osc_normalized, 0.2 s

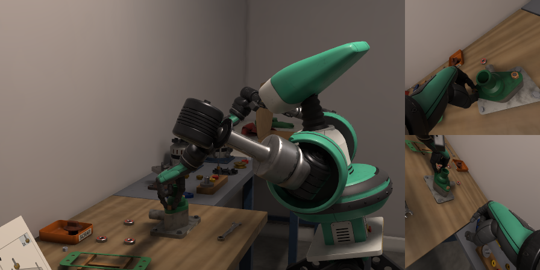R 421 -246 185, -1 2 -100, 86 51 0, 14, tips 15 26 124, 16 67 125, 7 43 74, -10 40 66, -21 39 60. L 486 57 88, 0 0 -100, -99 -17 0, 2, tips 17 -35 124, 16 -60 124, 7 -44 65, -10 -41 57, -22 -41 53. Base. Camera -103 1554 575, 31 -94 -17, -95 -31 1

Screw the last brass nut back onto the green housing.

[0.000, 0.000, 0.000, 0.000, 0.000, 0.000, 0.71, 0.000, 0.000, 0.000, 0.000, 0.000, 0.000, 0.000, 0.000, 0.000, 0.000, 0.000, 0.000, 0.000, 0.000, 0.000, 0.003, 0.001, 0.000, 0.009, 0.003, -0.654, 1.00, -0.004, -0.016, -0.001, 0.003, 0.014, 0.000, 0.000, -0.007, -0.005, 0.000, 0.000, 0.000, -0.001, -0.005, -0.008, 0.000, 0.000, 0.000]
